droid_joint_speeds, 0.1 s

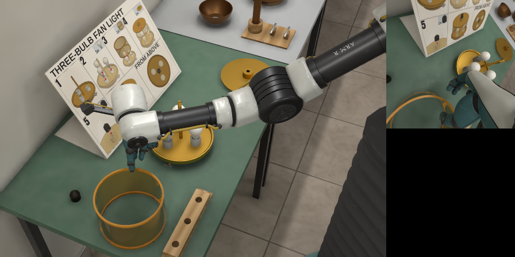R joints 47 15 42 -2 -96 112, 554 -410 138, 21 34 -92, -50 -77 -40, 45, tips 15 17 124, 24 77 125, 6 77 125, -10 40 66, -21 39 60. Torso joints 439. Base. Camera 731 347 1115, -27 -61 -75, -91 41 -1

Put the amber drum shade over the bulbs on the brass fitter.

[0.01, -0.01, -0.04, -0.01, 0.03, 0.01, 0.53, 0.000, 0.000, 0.000, 0.000, 0.000, 0.000, 0.000, 0.000, 0.000, 0.000, 0.000, 0.000, 0.000, 0.000, 0.000, 0.000, 0.000, 0.000, 0.00]
